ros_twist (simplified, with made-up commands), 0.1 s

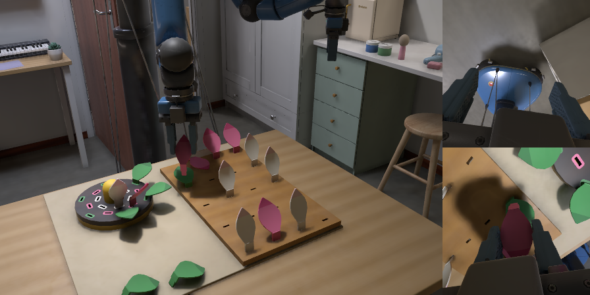R 210 -589 113, 3 -8 -100, -99 -11 -2, 40. L 571 22 191, 0 0 -100, 0 -100 0, 94. Base. Camera 488 -1477 581, -18 87 -45, 98 19 -3

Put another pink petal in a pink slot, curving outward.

right_twist: {linear: {x: -0.125, y: -0.098, z: 0.001}, angular: {x: 0.07, y: 0.08, z: -1.84}}
right_gripper: {position: 0.037}
left_twist: {linear: {x: 0.000, y: 0.000, z: 0.000}, angular: {x: 0.00, y: 0.00, z: 0.00}}
left_gripper: {position: 0.094}
cmd_vel: {linear: {x: 0.000, y: 0.000}, angular: {z: 0.00}}
